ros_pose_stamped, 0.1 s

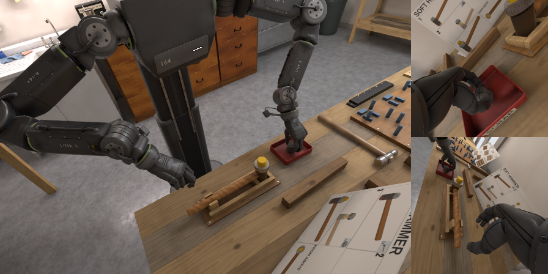R 383 -210 201, 0 0 -100, 70 71 0, 44, tips 13 11 104, 20 67 105, 5 68 105, -8 34 56, -18 33 50. L 404 244 33, 0 0 -100, -97 23 0, 29, tips 13 -19 105, 20 -60 105, 6 -60 105, -9 -36 47, -18 -35 43. Base. Camera 738 -272 688, -65 31 -70, 55 82 -15
right_pose: {position: {x: 0.3829, y: -0.2100, z: 0.2007}, orientation: {x: -0.380, y: -0.925, z: 0.000, w: 0.001}}
right_gripper: {position: 0.0444}
right_thumb: {thumb_x: 0.0126, thumb_y: 0.0107, thumb_z: 0.1043}
right_index: {index_x: 0.0198, index_y: 0.0673, index_z: 0.1050}
right_middle: {middle_x: 0.0048, middle_y: 0.0680, middle_z: 0.1052}
right_ring: {ring_x: -0.0081, ring_y: 0.0338, ring_z: 0.0557}
right_little: {little_x: -0.0176, little_y: 0.0332, little_z: 0.0497}
left_pose: {position: {x: 0.4043, y: 0.2440, z: 0.0327}, orientation: {x: -0.621, y: 0.784, z: -0.001, w: 0.001}}
left_gripper: {position: 0.0291}
left_thumb: {thumb_x: 0.0128, thumb_y: -0.0185, thumb_z: 0.1046}
left_index: {index_x: 0.0203, index_y: -0.0601, index_z: 0.1052}
left_middle: {middle_x: 0.0056, middle_y: -0.0604, middle_z: 0.1052}
left_ring: {ring_x: -0.0089, ring_y: -0.0360, ring_z: 0.0470}
left_little: {little_x: -0.0182, little_y: -0.0348, little_z: 0.0429}
base: {forward: 0.0000, left: 0.0000, turn_left: 0.000}

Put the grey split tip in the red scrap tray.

right_pose: {position: {x: 0.3829, y: -0.2100, z: 0.2007}, orientation: {x: -0.380, y: -0.925, z: -0.001, w: 0.001}}
right_gripper: {position: 0.0443}
right_thumb: {thumb_x: 0.0127, thumb_y: 0.0103, thumb_z: 0.1042}
right_index: {index_x: 0.0199, index_y: 0.0669, index_z: 0.1049}
right_middle: {middle_x: 0.0047, middle_y: 0.0674, middle_z: 0.1051}
right_ring: {ring_x: -0.0082, ring_y: 0.0338, ring_z: 0.0558}
right_little: {little_x: -0.0182, little_y: 0.0332, little_z: 0.0490}
left_pose: {position: {x: 0.4046, y: 0.2431, z: 0.0352}, orientation: {x: -0.624, y: 0.781, z: -0.001, w: 0.001}}
left_gripper: {position: 0.0462}
left_thumb: {thumb_x: 0.0128, thumb_y: -0.0075, thumb_z: 0.1045}
left_index: {index_x: 0.0203, index_y: -0.0711, index_z: 0.1052}
left_middle: {middle_x: 0.0056, middle_y: -0.0714, middle_z: 0.1052}
left_ring: {ring_x: -0.0089, ring_y: -0.0350, ring_z: 0.0480}
left_little: {little_x: -0.0172, little_y: -0.0328, little_z: 0.0449}
base: {forward: 0.0001, left: 0.0000, turn_left: 0.000}
